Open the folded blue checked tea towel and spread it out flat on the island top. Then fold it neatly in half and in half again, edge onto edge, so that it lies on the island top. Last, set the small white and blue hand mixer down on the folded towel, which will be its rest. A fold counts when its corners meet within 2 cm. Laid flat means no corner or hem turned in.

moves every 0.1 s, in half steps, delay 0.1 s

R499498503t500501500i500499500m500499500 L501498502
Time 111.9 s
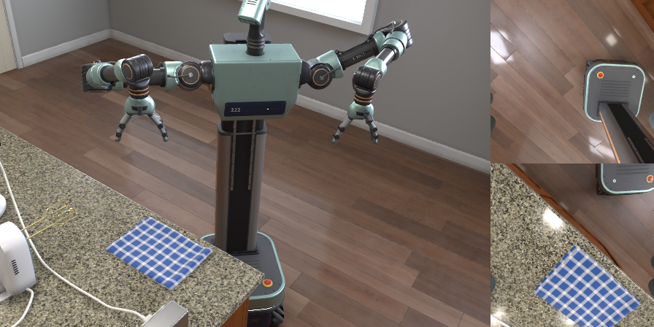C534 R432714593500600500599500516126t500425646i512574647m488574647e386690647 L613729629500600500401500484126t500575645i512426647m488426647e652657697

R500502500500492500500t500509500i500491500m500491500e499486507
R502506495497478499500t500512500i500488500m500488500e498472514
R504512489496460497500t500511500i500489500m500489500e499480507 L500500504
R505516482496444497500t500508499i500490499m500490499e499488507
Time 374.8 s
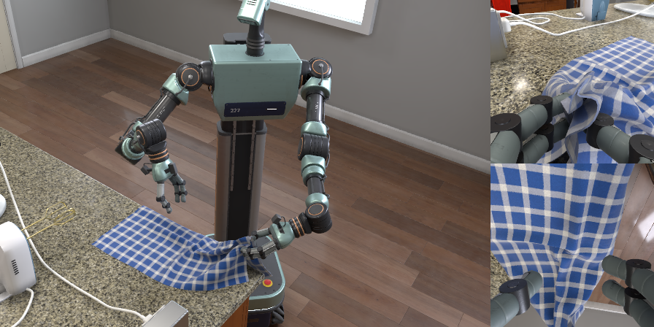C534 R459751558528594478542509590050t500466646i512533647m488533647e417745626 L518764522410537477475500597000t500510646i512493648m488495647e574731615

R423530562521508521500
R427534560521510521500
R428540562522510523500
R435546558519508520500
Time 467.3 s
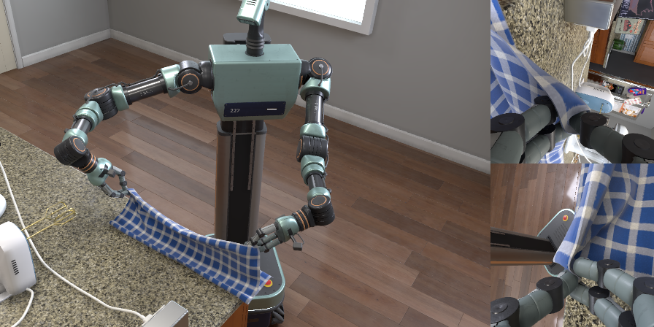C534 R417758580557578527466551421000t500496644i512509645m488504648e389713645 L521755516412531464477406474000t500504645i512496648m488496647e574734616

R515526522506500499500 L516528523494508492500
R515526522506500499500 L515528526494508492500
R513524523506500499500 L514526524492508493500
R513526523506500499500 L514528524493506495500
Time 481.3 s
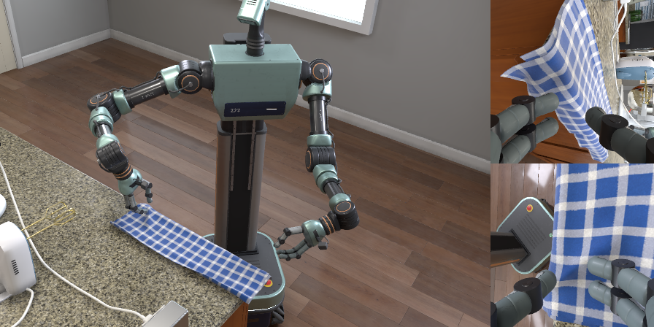C534 R435771577535593511454528416026t500478646i512521646m488521647e391722646 L545776536412538470460408501022t500520645i512481646m488481646e586754633

R535516454472502525500
R531520463480506528500
R524524471487510528500
R517522481494510525500
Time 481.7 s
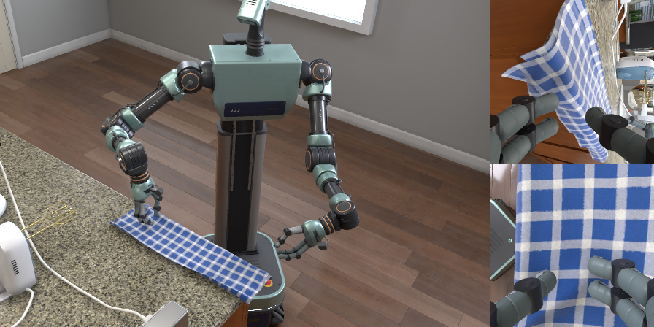C534 R442776566518598493450503413026t500478646i512521646m488521647e403741642 L546776536412538470460408501022t500520645i512481646m488481646e586754633

R511518490500510518500
R505510497501506511500
hold
hold
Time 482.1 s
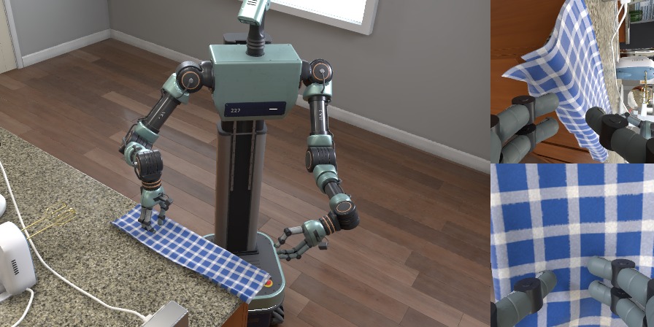C534 R444780563505599490445494417026t500478646i512521646m488521647e417753638 L546776536412538470460408501022t500520645i512481646m488481646e586754633

hold
hold
R502502504
R502506504
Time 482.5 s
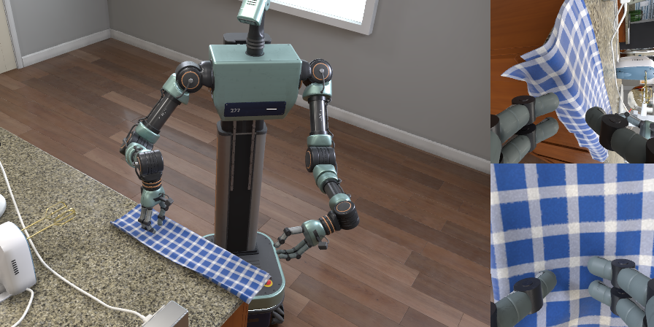C534 R444780563504599490445494417026t500478646i512521646m488521647e418753638 L546776536412538470460408501022t500520645i512481646m488481646e586754633

R501510502
R499510503
R499508503
R501508502500500500500
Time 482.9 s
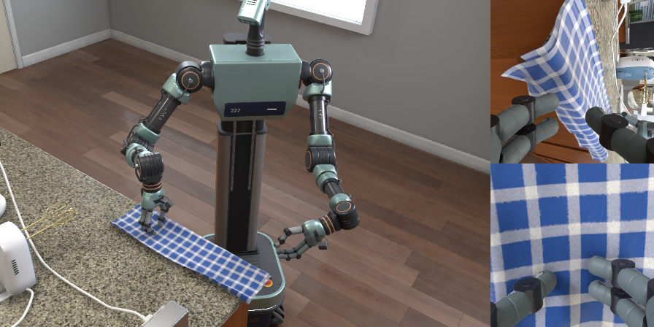C534 R444782563504599490445494417026t500478646i512521646m488521647e418754639 L546776536412538470460408501022t500520645i512481646m488481646e586754633

R501498502
hold
hold
hold
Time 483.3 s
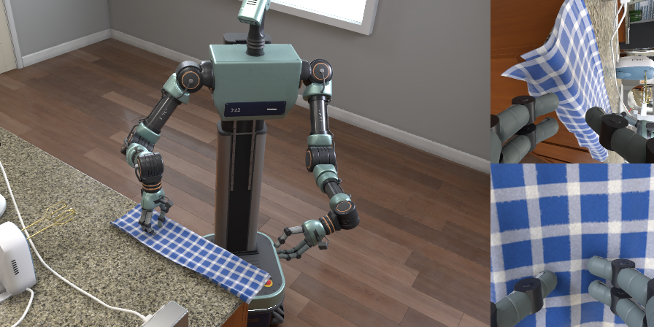C534 R444782563504599491445495417026t500478645i512521646m488521647e418754638 L546776536412537470460408501022t500520645i512481646m488481646e586754633

hold
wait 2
R501500502
R501504502t500499500
R497506499500498500500
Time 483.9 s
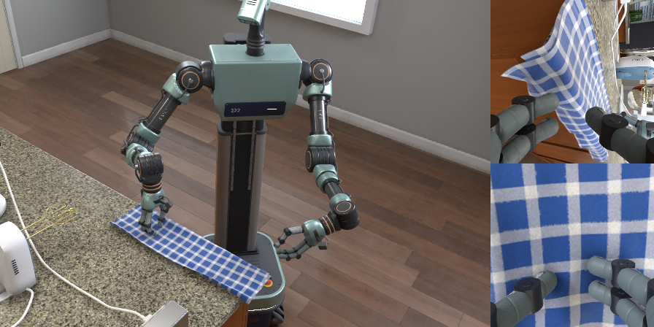C534 R444782563504599491445494417026t500478645i512521646m488521647e418754639 L546776536412537470460408501022t500520645i512481646m488481646e586754633

R491506491500496500500
R483504484500494500500
R481506480500494500500
R481506480498494501500t500500501
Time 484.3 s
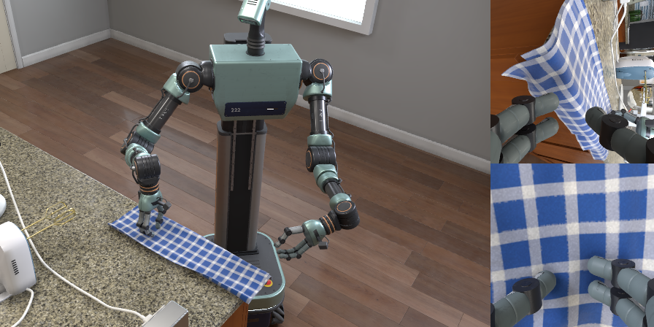C534 R442782561505599491448495415026t500477645i512521646m488521647e418753637 L546776536412537470460408501022t500520645i512481646m488481646e586754633

R480506481498492501500
R480506481498492501500
R480506481498492501500
R479506479499492503500
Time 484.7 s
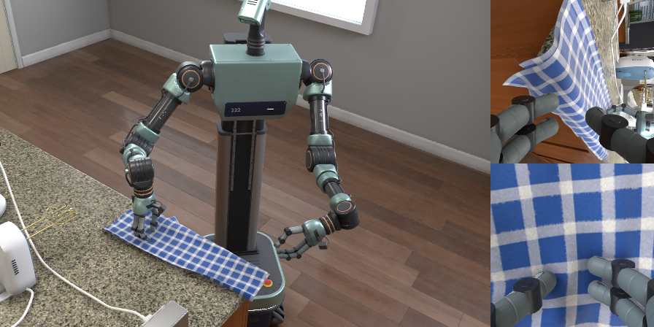C534 R439782556506599491452495412026t500478645i512521646m488521647e418752635 L546775536412537470460408501022t500520645i512481646m488481646e586754633

R480506481499492503500t500500501
R484506486
R489506492498498501500
hold
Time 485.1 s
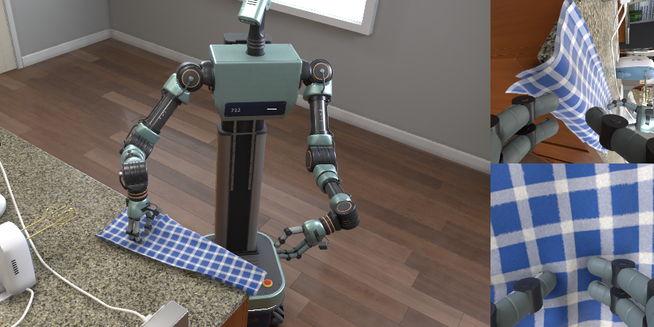C534 R435782553506599492456495410026t500478646i512521646m488521647e419750632 L546776536412537470460408501022t500520645i512481646m488481646e586754633

hold
hold
hold
hold
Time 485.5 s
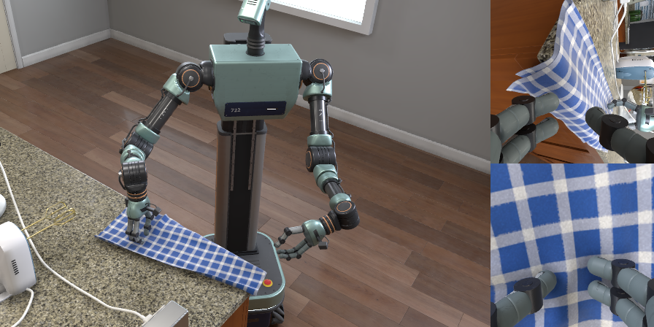C534 R435782552506599491457495410026t500478646i512521646m488521647e419750631 L546775536412537470460408501022t500520645i512481646m488481646e586754633

hold
hold
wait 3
R498506501i500501500m500501500 L501500502t500502500i500499500m500499500
R500496500t500499500 L503510505491504495500t500503500i500497500m500497500
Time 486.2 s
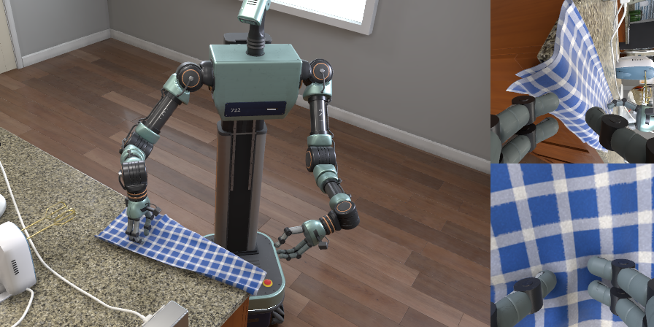C534 R435782552506599491457495410026t500478646i512521646m488521647e419750631 L546775536412537470460408501022t500520645i512481646m488481646e586754633

R499486498497498499500 L504524509482508491500
R499478503498492496500t500499500 L505532511473510486500
R498474510497488495500 L504530513471512485500
R494476519497478495500 L504526513473512486500
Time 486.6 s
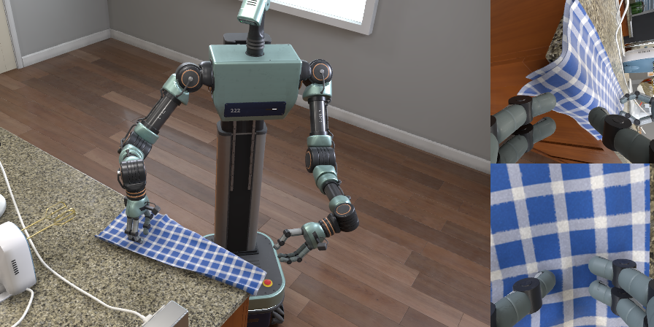C534 R435780552507599491459495409028t500477646i512522646m488522647e417749631 L546780537413539470455412514027t500523645i512478647m488478646e586755634

R490480525498468496500 L503522510479510488500
R487486528498464496500 L503516505484506490500
R489488528498462496500 L500514504485506492500
R490490529498462496500 L500514504486506494500
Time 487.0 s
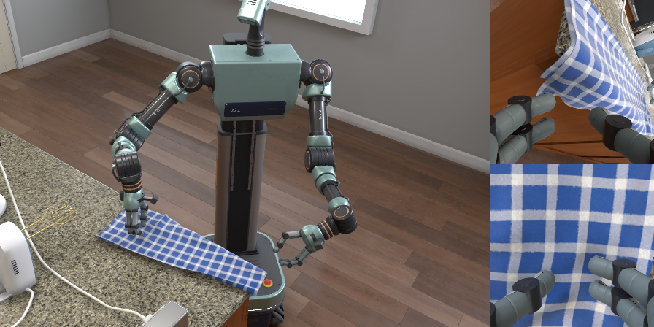C534 R433776556512599492479494402028t500477646i512522646m488522647e409743635 L547786539415542469449420532027t500523645i512478647m488478646e586757636

R490490529498462496500 L500514504488506493500
R489492532501462497500 L503514505485506492500
R489494537501462497500 L500514504485506492500
R488498539504462498500 L499516503485506492500
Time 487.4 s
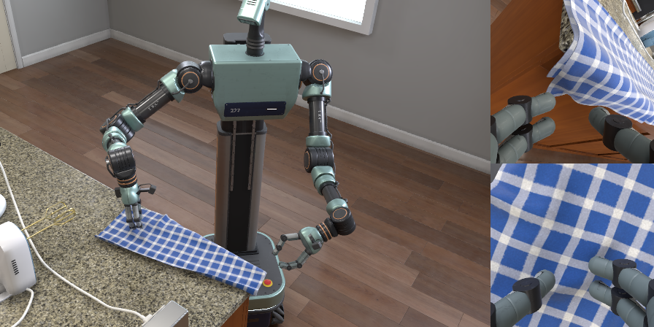C534 R430775562516599495507494400028t500477646i512522646m488522647e401736640 L547789539416544469447427542027t500523645i512478647m488478646e586757636

R486498540505462497500 L499514503485506492500
R486498540505462497500 L499516503485508492500
R488498539503462496500 L499514503483508493500
R492498533503464496500 L501514502482508491500
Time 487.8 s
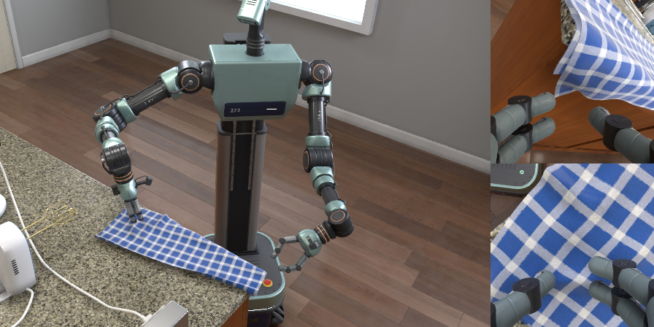C534 R427775570519598503535496406028t500477646i512522646m488522647e394727645 L546793539417545468445436553027t500523645i512478647m488478646e585757637

R496498529502464495500 L499516503482508491500
R498498523500464496500 L499516503482508491500
R496500520501462497500 L497516504480510492500
R494502525505462497500 L496516502480510492500
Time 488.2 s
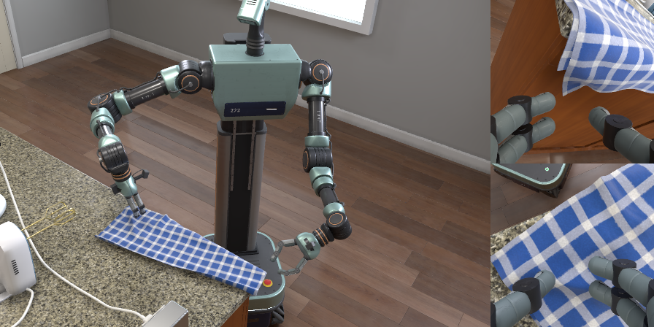C534 R426775576520598509559495419028t500477646i512522646m488522647e390720647 L546797539418546467444447564027t500523645i512478647m488478646e584758637

R492504533510464497500 L498514501480510490500
R489504537512464497500 L496516502478510491500
R489502537511466495500 L496518502478512491500
R495500531508468494500 L496520500474512488500
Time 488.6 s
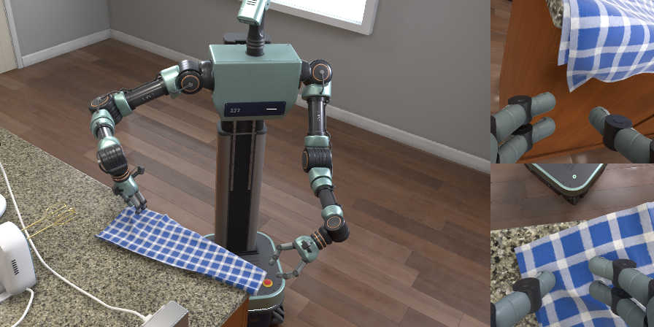C534 R424776582519596520579498439028t500477646i512522646m488522647e391722647 L545801539418547466447462576027t500523645i512478647m488478646e584757637

R499502525505468491500 L492520497470514488500
R502506526503474488500 L489522496470514488500
R501510530503480488500 L488518495470514488500
R504510527501488488500 L489516496472512489500
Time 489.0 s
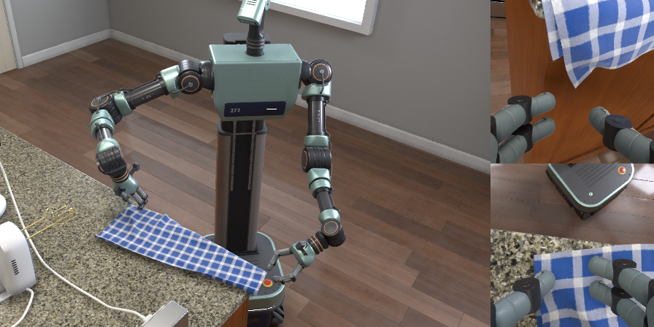C534 R423777588520594529591494458028t500477646i512522646m488522647e390721648 L543805538419547465453483587027t500523645i512478647m488478646e583756635

R507506519500494491500 L492510497479510493500
R506502513499498494500 L497504499
R503500507499500498500
L501498502498500501500
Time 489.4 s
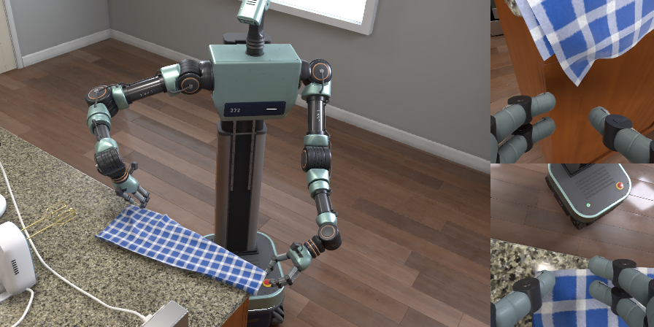C534 R424779592524592530592488464028t500477646i512522646m488522647e388714650 L541808537419546464459499591027t500523645i512478647m488478646e583754633

hold
L502498504
L499498503
L488500497
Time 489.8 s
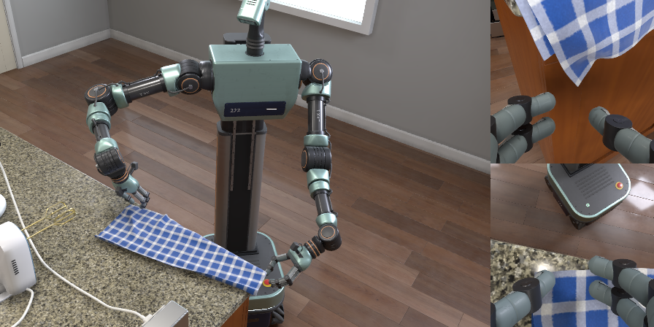C534 R424779592524592530592488464028t500477646i512522646m488522647e388713650 L541809537419545463459500591027t500523645i512478647m488478646e583754633

R499500503 L474502493
R499502503500502500500 L467502492
R499502503 L465504492501500497500
R498500505 L465502492
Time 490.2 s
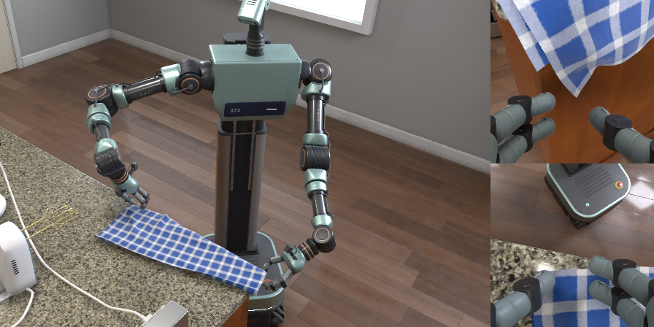C534 R424780591525592530592488463028t500477646i512522646m488522647e388714650 L535810535419545463459500591027t500523645i512478647m488478646e580752630

R500500504 L465502492
R499500503500502500500 L470500493
R499500503 L471500494
R500500504 L484498499
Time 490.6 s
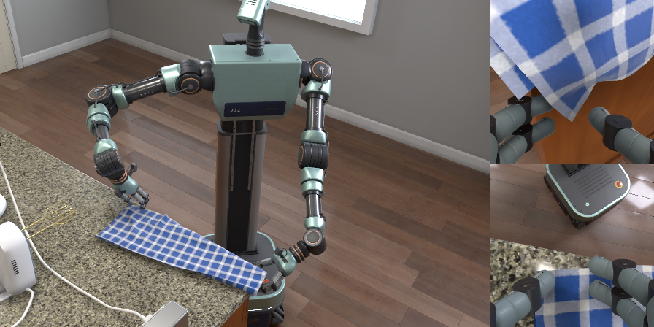C534 R424781591525592530592488462028t500477646i512522646m488522647e388715650 L528811532419546464459500591027t500523645i512478647m488478646e578746624

hold
hold
hold
hold
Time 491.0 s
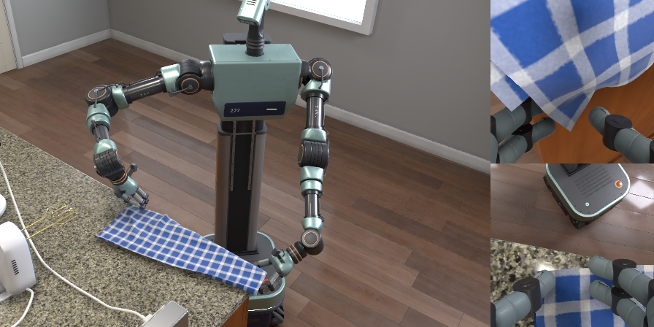C534 R424781591525592530592488462028t500477646i512522646m488522647e388715650 L526811532419546464459500591027t500523645i512478647m488478646e577742622

hold
L504490505t500496500i500505500m500505500
L507486505
L506488508t500496500i500505500
Lt500496500i500505500m500505500
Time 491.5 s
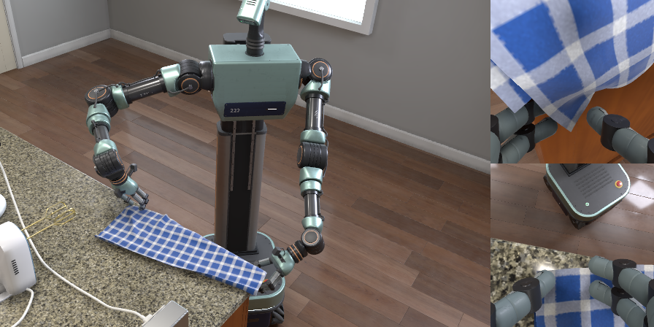C534 R423781591525592530592488462028t500477646i512522646m488522647e388715650 L527810532419546464459500591022t500520645i512481647m488481646e577746625

L502496504t500496500i500505500m500505500
Lt500496500i500505500
Lt500496500i500505500m500505500
Lt500496500i500505500m500505500
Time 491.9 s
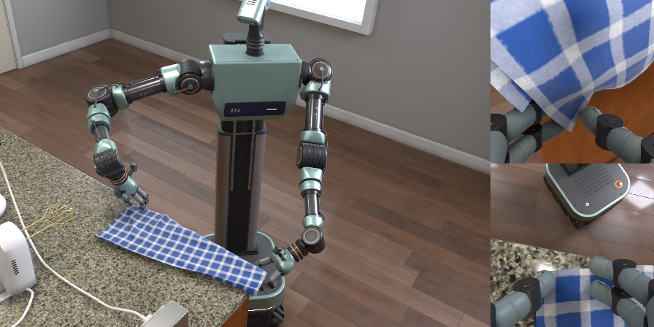C534 R423781591525592530592488462028t500477646i512522646m488522647e388715650 L527809533419546464459500591012t500515645i512486647m488486646e576747626

Lt500496500i500505500m500505500
Lt500496500i500505500m500505500
Lt500496500i500505500m500505500
Lt500496500i500505500m500505500
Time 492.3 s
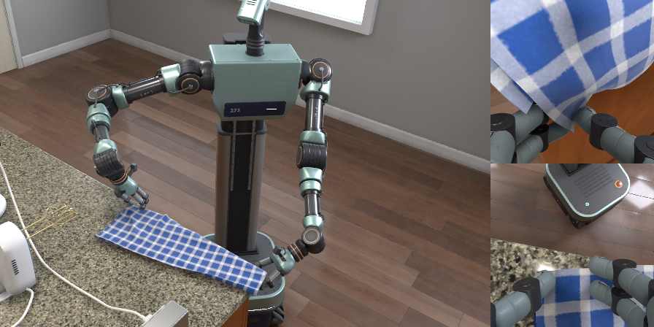C534 R424781591525592530592488462028t500477646i512522646m488522647e388715650 L527809532419546464459500591001t500511645i512492647m488492647e576747626

Lt500496500i500505500m500505500
Lt500496500i500506500m500505500
Lt500495500
Lt500497499i500504498m500502499
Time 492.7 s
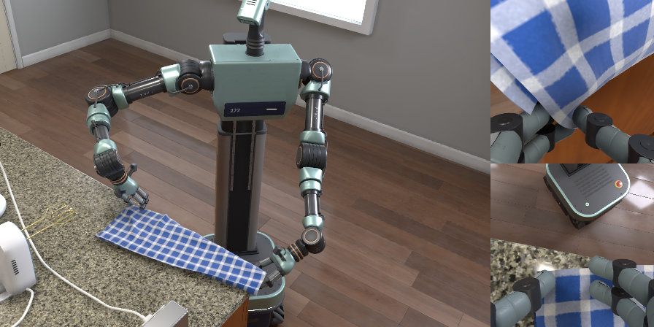C534 R423781591525592530592488462028t500477646i512522646m488522647e388715650 L527809532419546464459500591000t500509646i512495648m488496648e576747626

R502502504 Lt500491496i500509496m500507497
R502508504 Lt500487494i500513494m500510495
R500510504 Lt500485493i500515494m500512495
R502496504
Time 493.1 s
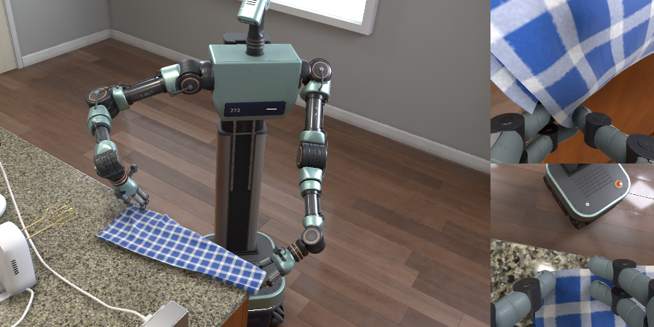C534 R424782592525592530592488462027t500478645i512522646m488522647e388716650 L527809533419546464459500591000t500508646i512495648m488499647e576747626

hold
R501498502t500499500 Li500514493
hold
hold
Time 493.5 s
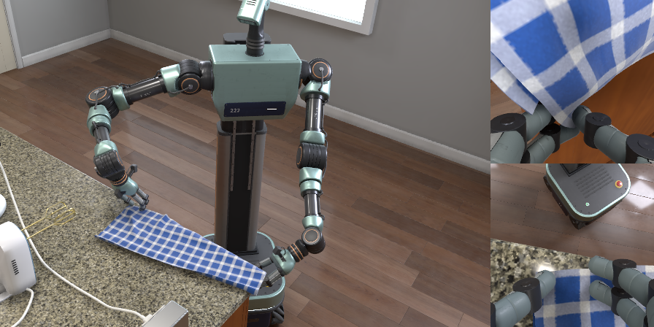C534 R424782591525592530592488462027t500477645i512522646m488522647e388716650 L527809532419546464459500591000t500508646i512495649m488500647e576747626

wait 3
R500500504
R500504504
R502506504
R502504504
R501504502499500498500t500498501
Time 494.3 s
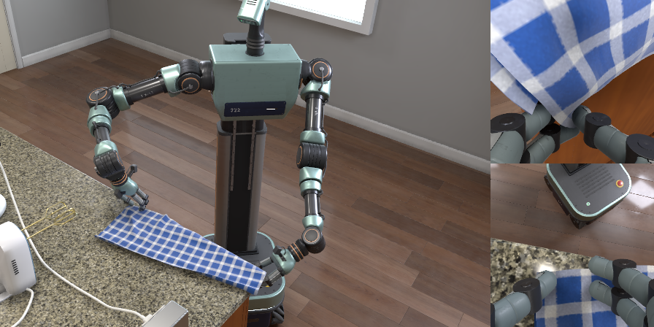C534 R423782592524592530592488462027t500478645i512522646m488522647e389717650 L527809533419546464459500591000t500508646i512495649m488500647e576747626

hold
hold
Rt500503501i500495500m500494500
R504502503
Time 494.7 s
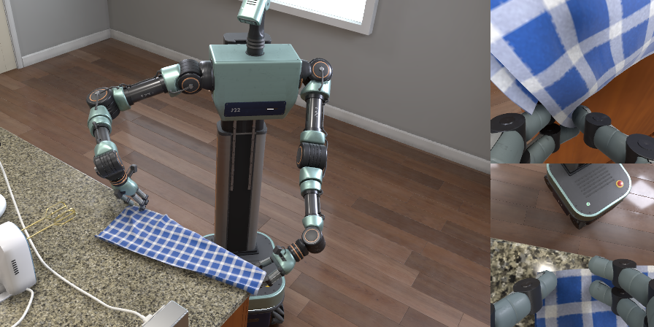C534 R423782592525592530592488462026t500478645i512522646m488522647e389717650 L527809533419546464459500591000t500508646i512495649m488500647e576747626

Rt500503501m500494500
Rt500505500i500495500m500494500
Rt500505500i500495500m500494500
Rt500505500m500494500
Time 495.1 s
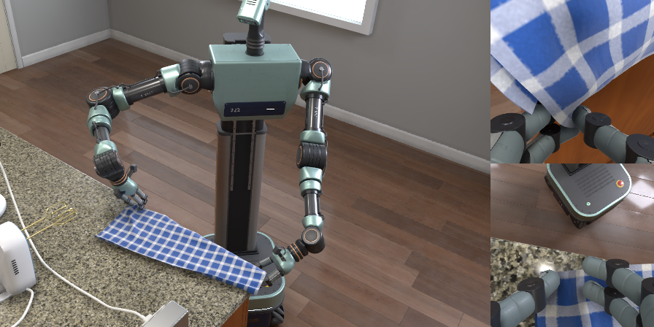C534 R423782592525592530592488462016t500482645i512516646m488515647e389717650 L527809533419546464459500591000t500508646i512495649m488500647e576747626

Rt500505500i500495500m500494500
Rt500505500i500495500m500495500
Rt500505500i500495500m500494500
Rt500505500i500495500
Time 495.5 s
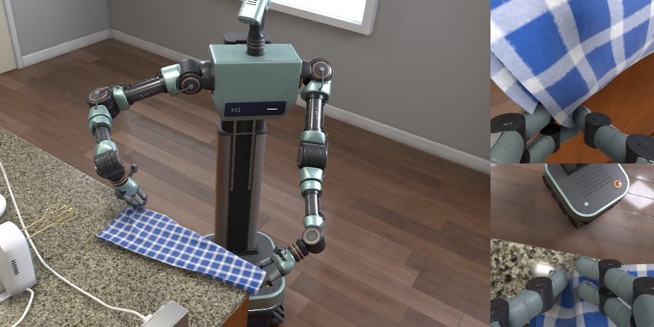C534 R424782591526592530592487462006t500488646i512510647m488511647e389717650 L527809533419546464459500591000t500508646i512495649m488500647e576747626

Rt500505500i500495500m500493499
R496504506t500505500i500495500m500493499
R496502506t500505500i500495500m500493499
Rt500507499i500493499m500492499
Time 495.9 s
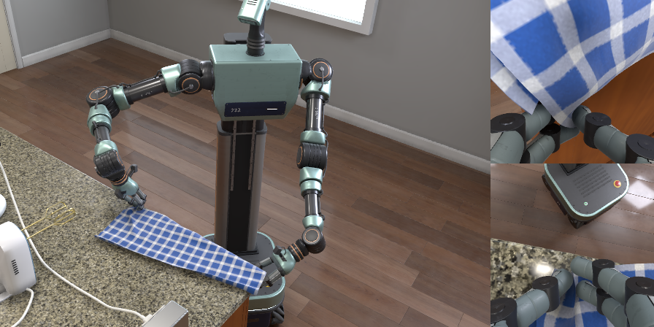C534 R424782591526592530592486462000t500492646i512507648m488510648e388716650 L527809533419546464459500591000t500508646i512495649m488500647e576747626

R498504505t500502499
Rt500506497i500494497m500494497
Rt500511495i500491496m500491496
R496502506t500515493i500488494m500488495
